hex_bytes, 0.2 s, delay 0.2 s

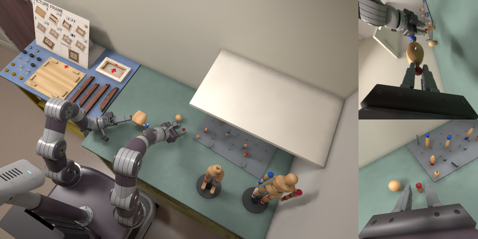R 14 1214 536, 63 64 44, 57 0 -82, 35. L -255 1176 588, 98 -5 18, -3 91 40, 20. Base. Camera 1284, 0 90 44, 100 0 0

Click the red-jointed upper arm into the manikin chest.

7FB80185D800800800A1B800800800800800800FF8800800800
